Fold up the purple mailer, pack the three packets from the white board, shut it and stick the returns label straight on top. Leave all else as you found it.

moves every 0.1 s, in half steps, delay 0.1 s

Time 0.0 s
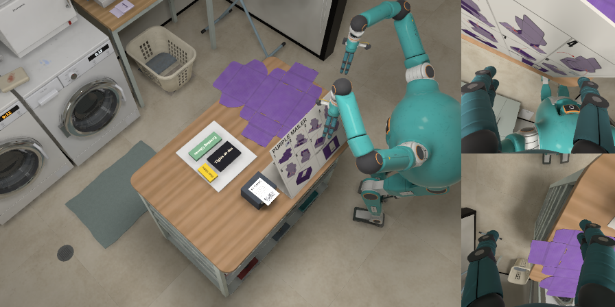C561 R627881590500600500468500405126t500425646i512574647m488574647e685843631 L592867489500600500531500595126t500575645i512426647m488426647e615835424

hold
R500496500 L500496500
R500484498e489506506 L502484500e486506502
R502470498e483504507 L502470500e479502505
R500460500500500502500e485492506 L500460498500500502500e483490505
R502450498e486482502 L502450498e487480508
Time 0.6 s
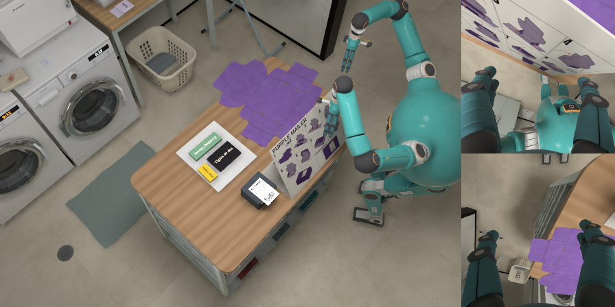C561 R627876590500600500468500405126t500425646i512574647m488574647e683843632 L592862489500600500531500595126t500575645i512426647m488426647e612836425

R502442498e488474498 L502442498e493470509
R502448500e491468495 L502446500502500500500e499464508
R500458500502500500500e499468496 L502458500e504462503
R500460498e501468496 L502460500e508460501
R502460498e501468496 L502460500500500502500e508460501
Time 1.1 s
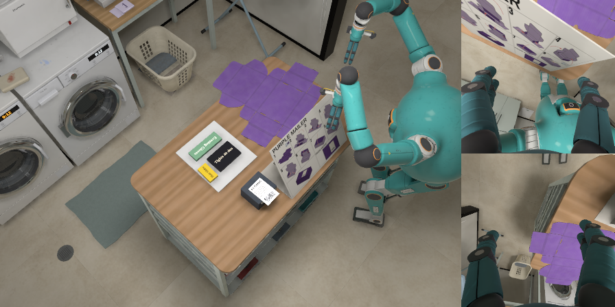C561 R628861590498600501468500405126t500425646i512574647m488574647e681836631 L593848489499600501531500595126t500575645i512426647m488426647e611827426

R502456500500500502500e503464494 L502456498e510456502
R500454500e505462493 L502454498e514452500
R502458498e507462491 L502458500e514456502
R502462500e508464489 L500462500e514460504
R500466500e506468489 L500464500e514462502
